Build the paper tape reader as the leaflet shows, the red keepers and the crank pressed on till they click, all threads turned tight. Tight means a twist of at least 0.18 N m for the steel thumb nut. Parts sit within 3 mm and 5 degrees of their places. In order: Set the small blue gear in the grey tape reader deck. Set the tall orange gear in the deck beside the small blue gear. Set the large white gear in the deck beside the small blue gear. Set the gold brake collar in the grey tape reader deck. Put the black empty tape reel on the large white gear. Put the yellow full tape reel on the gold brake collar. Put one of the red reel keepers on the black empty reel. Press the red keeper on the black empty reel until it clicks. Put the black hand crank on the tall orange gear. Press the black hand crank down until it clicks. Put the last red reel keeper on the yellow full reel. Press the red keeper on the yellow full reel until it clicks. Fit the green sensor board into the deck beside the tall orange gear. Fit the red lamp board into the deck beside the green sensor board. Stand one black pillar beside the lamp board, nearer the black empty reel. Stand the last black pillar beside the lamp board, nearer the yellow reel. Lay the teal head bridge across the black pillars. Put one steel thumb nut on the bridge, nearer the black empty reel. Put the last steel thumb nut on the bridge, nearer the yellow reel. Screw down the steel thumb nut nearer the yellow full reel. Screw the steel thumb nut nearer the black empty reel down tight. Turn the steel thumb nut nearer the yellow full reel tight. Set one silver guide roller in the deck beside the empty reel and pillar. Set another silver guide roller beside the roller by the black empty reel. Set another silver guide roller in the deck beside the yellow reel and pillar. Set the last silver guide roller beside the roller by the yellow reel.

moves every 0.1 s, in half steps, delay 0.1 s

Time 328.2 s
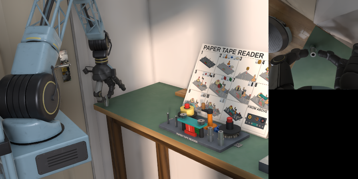C518 R456645662499600500543500590027t500474658i530625657m500524660r470625657e443493582

Rm500495500
R500500500m500495500
Rt500503500m500495500
Rt500503500m500496500
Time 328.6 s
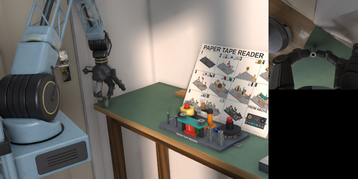C518 R456645662499600500543500590018t500478658i530625657m500519660r470625657e443493582

Rt500503500m500497500
Rt500504500m500499500
Rt500500499i500499501m500497498r500499501
Rt500501498i500494505m500494497r500494505
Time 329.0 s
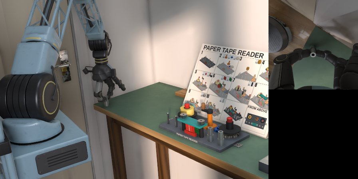C518 R456645662499600500543500590013t500480658i530625657m500517661r470625657e443493582

Rt500502497i500493506m500491495r500493506
Rt500503498i500493506m500493496r500493506
Rt500504498i500492506m500493497r500492506
Ri500492506r500492506
